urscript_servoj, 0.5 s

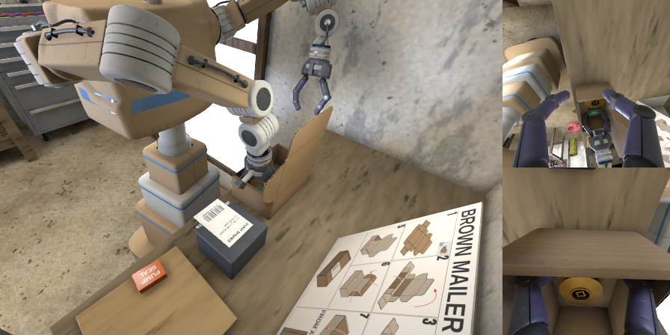R joints 108 6 -126 86 -46 18 3, 432 -82 859, 3 17 -98, -99 16 0, 58, tips 0 -38 146, 0 37 146. L joints 128 33 -118 101 -60 29 -30, 432 200 1015, 9 -26 -96, 97 -18 14, 52, tips 0 35 146, 0 -34 147. Torso joints 473. Base. Camera 622 -509 1357, -36 67 -65, 85 52 7
servoj([1.8867, 0.0975, -2.1986, 1.5052, -0.8048, 0.3154, 0.0555]) # right
rq_move(138) # right
set_thumb([0.000, -0.038, 0.146]) # right
set_index([0.000, 0.037, 0.146]) # right
servoj([2.2296, 0.5771, -2.0616, 1.7589, -1.0429, 0.5011, -0.5153]) # left
rq_move(151) # left
set_thumb([0.000, 0.035, 0.146]) # left
set_index([0.000, -0.034, 0.147]) # left
set_torso([0.473])
set_base([0.000, 0.000, 0.0000])

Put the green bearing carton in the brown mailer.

servoj([1.9738, 0.1223, -2.1548, 1.5423, -0.8552, 0.3770, 0.0697]) # right
rq_move(162) # right
set_thumb([0.000, -0.031, 0.145]) # right
set_index([0.000, 0.025, 0.145]) # right
servoj([2.2301, 0.5781, -2.0611, 1.7612, -1.0430, 0.5002, -0.5141]) # left
set_base([0.000, 0.000, -0.0003])
